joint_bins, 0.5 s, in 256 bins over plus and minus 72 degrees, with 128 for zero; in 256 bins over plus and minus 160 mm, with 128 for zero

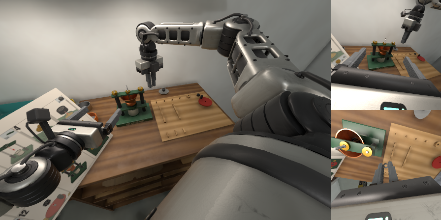R joints 107 56 -107 84 -80 88 30, 492 -345 209, 0 0 -100, -5 -100 0, 14. L joints 85 29 -106 124 -13 -47 -81, 431 -88 241, 63 -76 -17, -77 -64 0, 106. Torso joints 403. Base. Head -44 44. Camera 99 -57 500, 52 -50 -69, -70 -72 0

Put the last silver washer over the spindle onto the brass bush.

124 94 135 96 132 133 108 0 128 128 128 128 128 128 128 245 128 128 128 128 128 128
